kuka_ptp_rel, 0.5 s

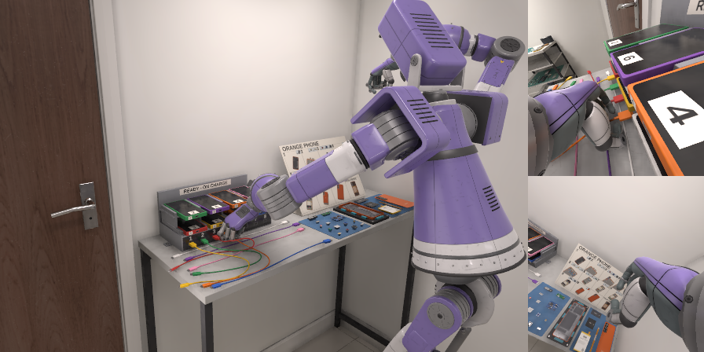R joints 17 126 27 114 112 -67 39, 400 -274 1331, 0 0 -100, 100 0 0, 11, tips 17 28 106, 17 66 108, 6 43 74, -10 40 66. L joints 62 38 -66 82 20 -94 142, 539 310 863, 34 1 -94, 6 -100 2, 12, tips 18 -28 106, 17 -67 108, 6 -44 74, -10 -40 66. Torso joints 504. Base. Camera -479 1000 1428, 74 -61 -27, -63 -77 1

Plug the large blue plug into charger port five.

R: PTP_REL {A1 -0.09, A2 0.02, A3 0.01, A4 -0.07, A5 0.00, A6 0.04, A7 -0.04}
R: GRIP(11.6)
L: PTP_REL {A1 -2.20, A2 9.17, A3 -0.47, A4 18.28, A5 -0.14, A6 0.49, A7 -5.53}
L: GRIP(12.0)
SET_base({forward -0.3, left 0.0, turn_left 0.05})
